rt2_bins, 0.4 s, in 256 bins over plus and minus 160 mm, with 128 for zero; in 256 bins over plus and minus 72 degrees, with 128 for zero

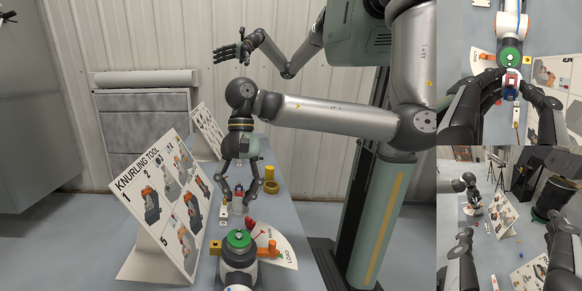R 506 -120 505, 42 83 -37, 91 -37 21, 126, tips 0 -75 145, 23 74 147, 0 74 147, -23 74 147. L 461 438 198, 1 35 -94, 100 1 1, 22, tips 0 23 144, 23 -14 147, 0 -18 146, -23 -13 146. Base. Camera 459 850 475, 11 -93 -35, -99 -11 -3

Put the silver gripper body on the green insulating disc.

0 128 128 128 128 128 128 0 128 128 128 128 128 128 128 128 128 128 128 128 127 146 125 126 129 129 239 128 128 128 128 128 128 128 128 128 128 128 128 128 128 128
